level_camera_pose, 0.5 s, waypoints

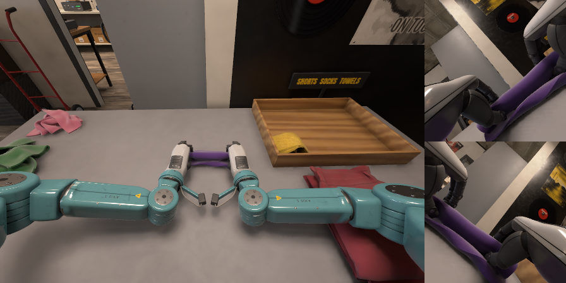R 62 428 391, -9 69 72, 0 -72 69, 14, tips 15 31 125, 21 60 126, 4 59 126. L -80 428 392, 10 69 72, 0 72 -70, 14, tips 16 -30 125, 21 -59 126, 4 -60 126. Base. Head 0 43. Camera 1282, 0 68 73, 100 0 0
R516607348491569572500428569014t500500500i500500500m500500500 L480607348510569572500572430014t500500500i500500500m500500500 B500500500 E500500

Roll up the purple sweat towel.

R516606348491569572500428569035t499490499i500511500m500512499 L480605348510569572500572430035t499508499i500488499m500488499
